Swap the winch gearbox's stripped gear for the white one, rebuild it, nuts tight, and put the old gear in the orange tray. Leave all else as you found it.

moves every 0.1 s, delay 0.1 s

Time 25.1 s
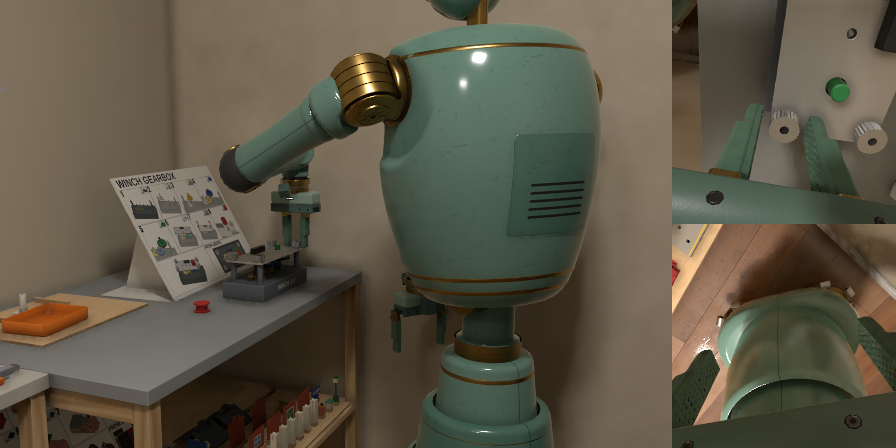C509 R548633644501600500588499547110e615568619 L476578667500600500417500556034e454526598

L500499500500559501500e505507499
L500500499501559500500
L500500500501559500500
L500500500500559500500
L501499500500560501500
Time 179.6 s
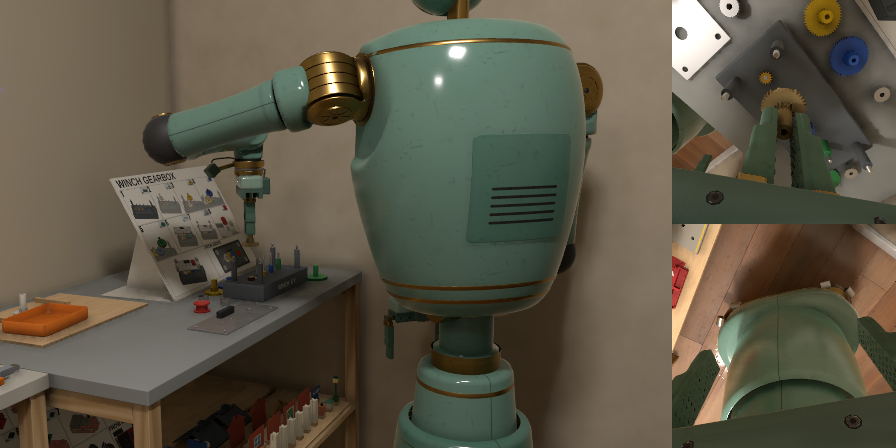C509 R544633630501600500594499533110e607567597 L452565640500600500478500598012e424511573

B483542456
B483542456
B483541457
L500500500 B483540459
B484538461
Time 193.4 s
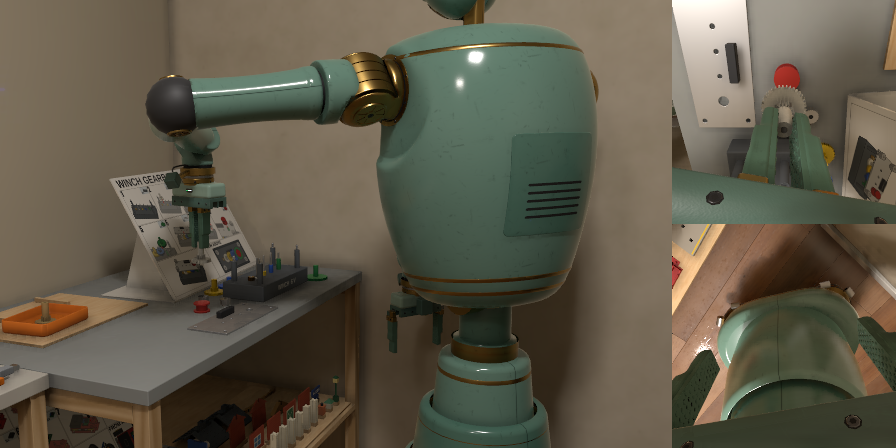C509 R546633643501600501588499548110e613568619 L434566610500600500425501566011e436499538

L530501541501519500500e495516540
L530500541501518500500e497516542
L530500541500518500500e500516545
L530500541500518500500
L526500535501516500500
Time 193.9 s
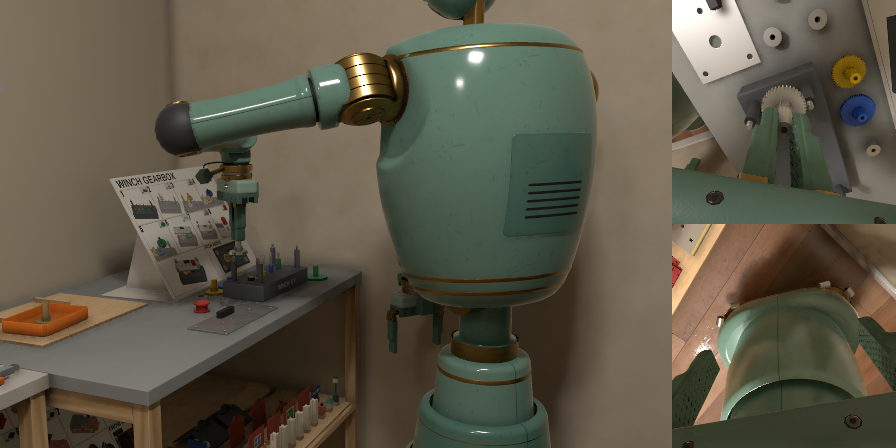C509 R546633643501600500588499548110e613567619 L448566630500600500450500587011e434506557

L520500526501512500500
L511500514500507500500
L504500505
hold
hold
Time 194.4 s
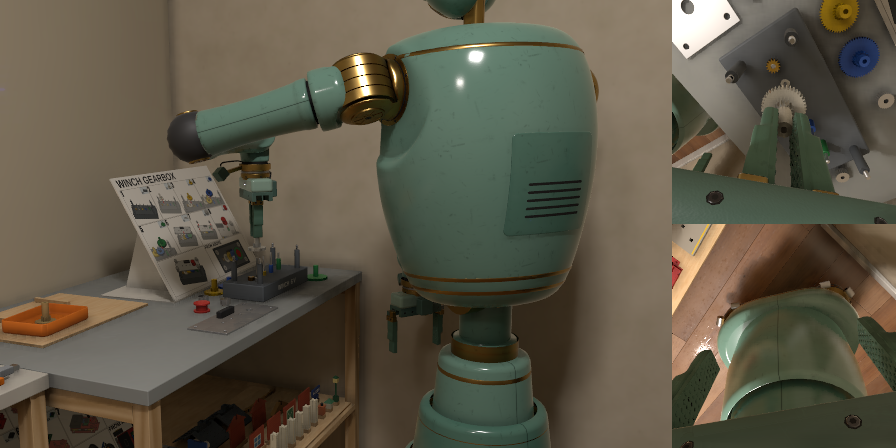C509 R546633643501600500588499548110e613567619 L456567640500600500464500593011e436510570

L500507499
L500513500
L500512500
L500507500501500500500
L500506500
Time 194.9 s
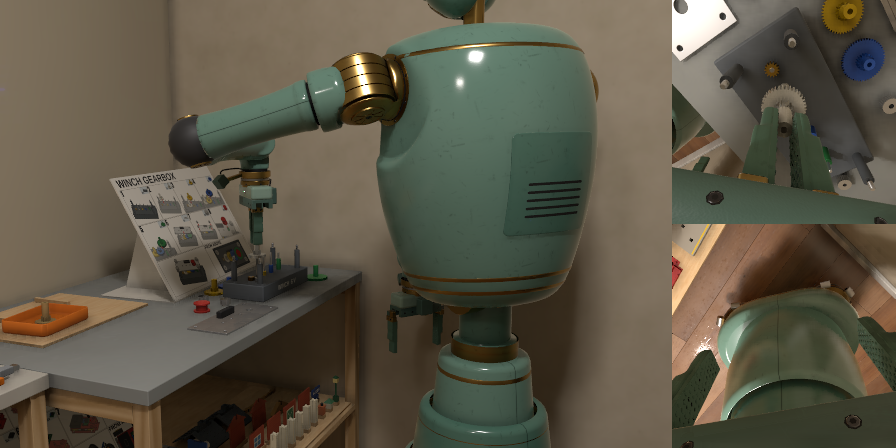C509 R546633643501600500588499548110e613567619 L455571640500600500464500593011e436511570

L500505500
L500503500
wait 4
L501499500
hold
hold
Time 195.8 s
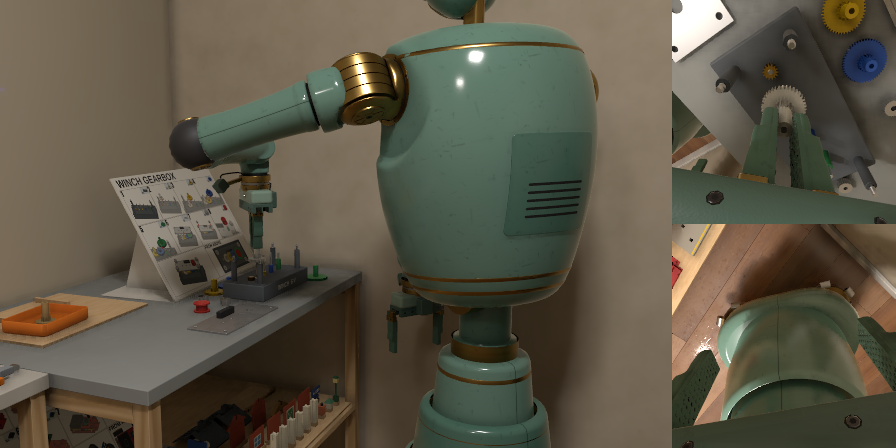C509 R546633643501600500588499548110e613567619 L455573640500600500464500593011e437513570

L501507499
L501516499
L501519500
L501518500
L501514499
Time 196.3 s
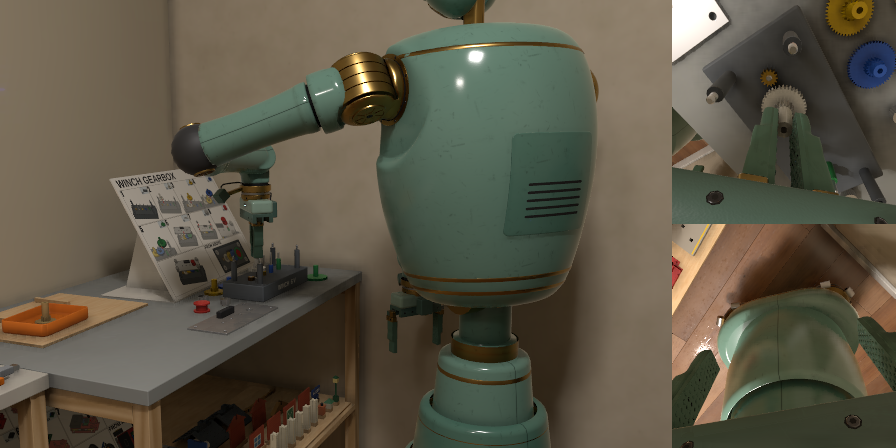C509 R546633643501600500588499548110e613567619 L455579640500600500464500593011e438515570

L501508499500500500500
L501503500
L501501500
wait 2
L501501499500500500517
hold
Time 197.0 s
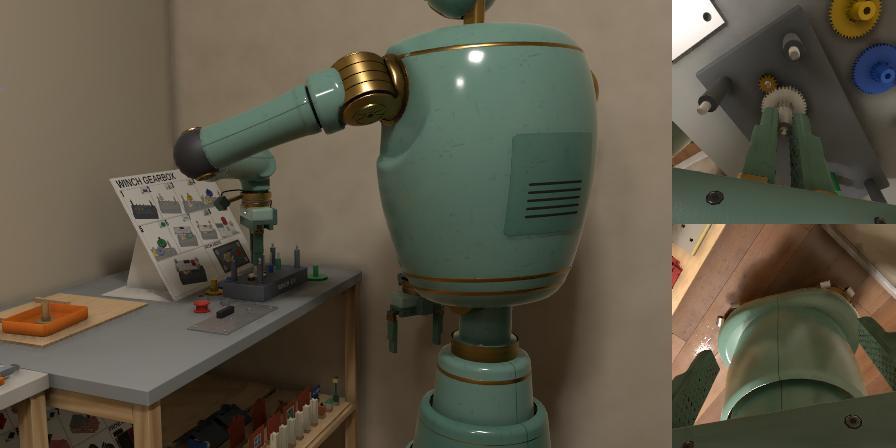C509 R546633643501600500588499548110e613567619 L455583640500600500464500593011e438517570

hold
hold
L500492500
L500481500
L495471501
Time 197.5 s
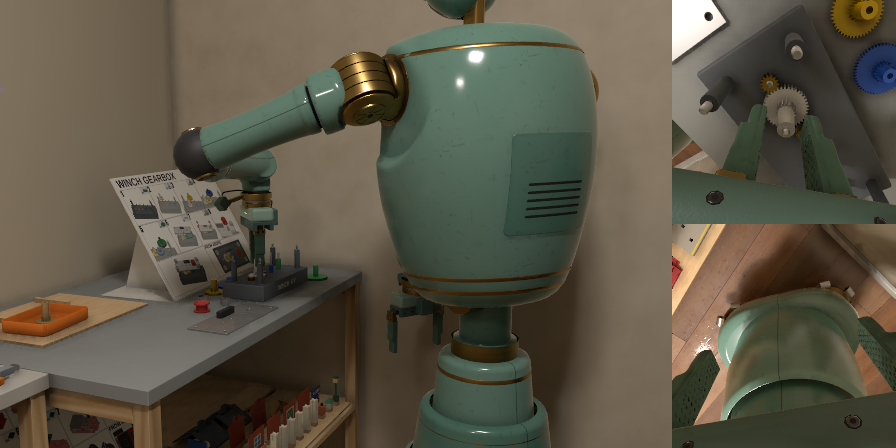C509 R546633643501600500588499548110e613567619 L456582640500600500464500593028e438517570

L486466501500499500500
L474472502
L461487503500498500500
L456501504
L457510504500499500500
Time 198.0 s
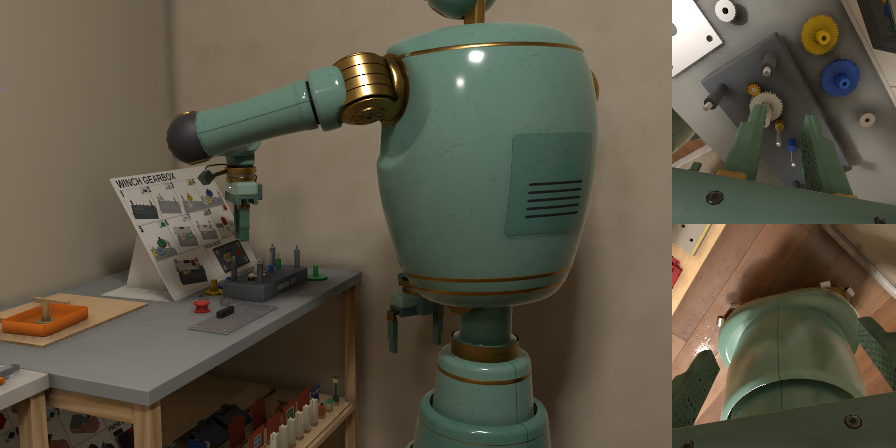C509 R546633643501600500588499548110e613567619 L445569641500600500462500593028e436510569

L468522503500499500500
L484537502500498501500
L495542500
L500536500
L501524500
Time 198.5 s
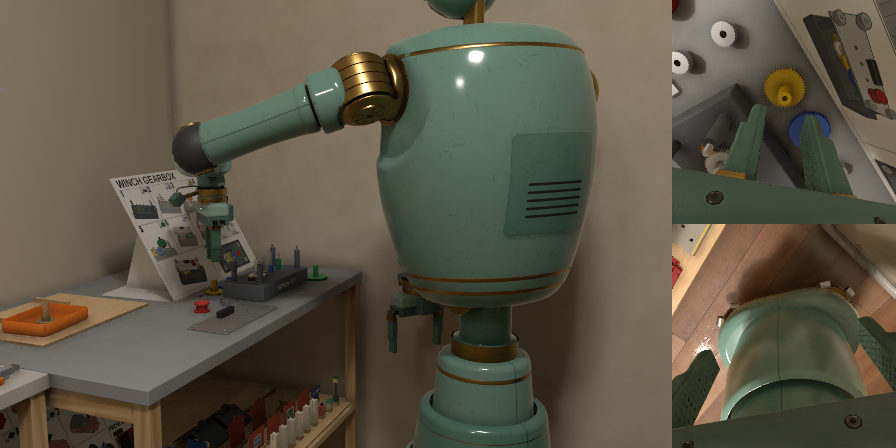C509 R546633643501600500588499548110e613567619 L431583642500600499460501591028e438516571

L501511499
hold
hold
L500500500
L500505500
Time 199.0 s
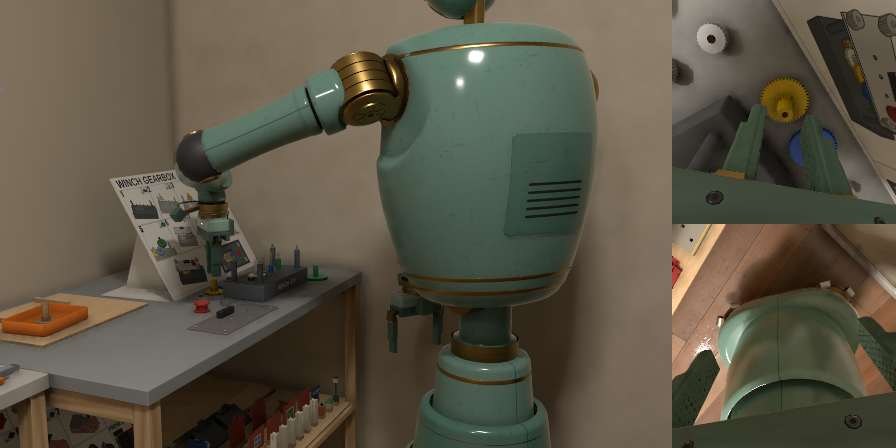C509 R546633643501600500588499548110e613567619 L431589642500600500460500592028e439519572

L501514500
L501517500
L500512501
L500506500
hold
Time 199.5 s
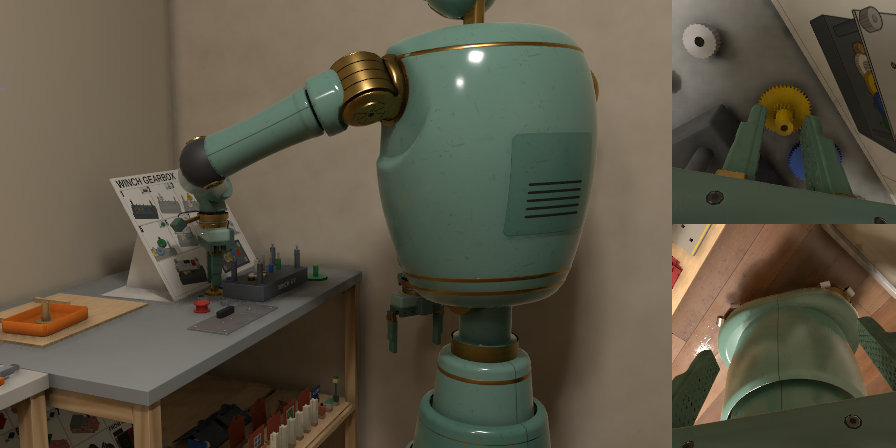C509 R546633643501600500588499548110e613567619 L431595643500600500460500592028e441521573

hold
hold
L500500500500500500472
hold
hold
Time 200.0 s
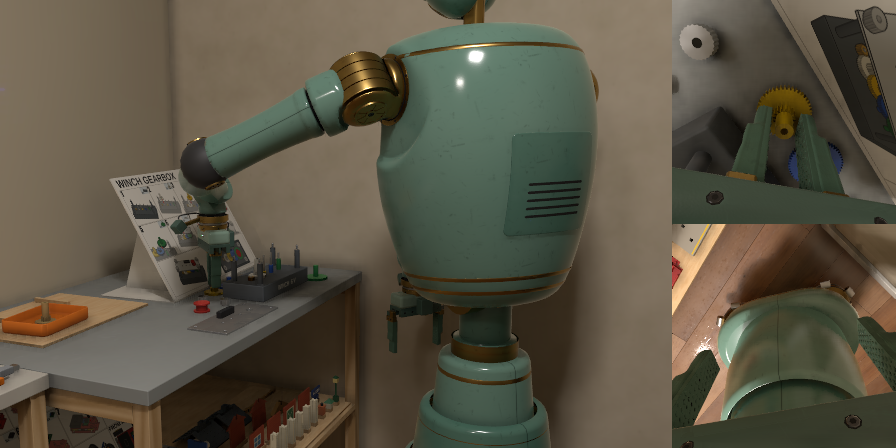C509 R546633643501600500588499548110e613567619 L431596642500600500460500592012e441522573

hold
L500495500
L500487500
L500476500
L500465499
L501457500
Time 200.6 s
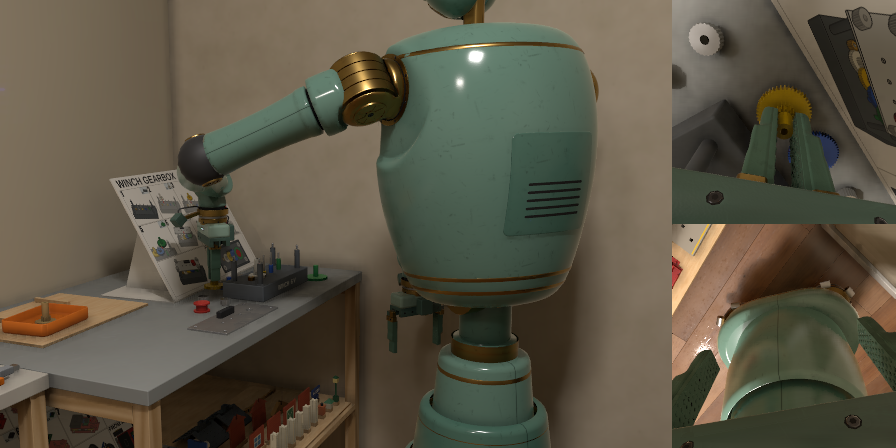C509 R546633643501600500588499548110e613567619 L431590643499600500460500592012e440519572

L501453500500501499500
L503453500
L507454501499501500500
L518468502499501500500
L533491505
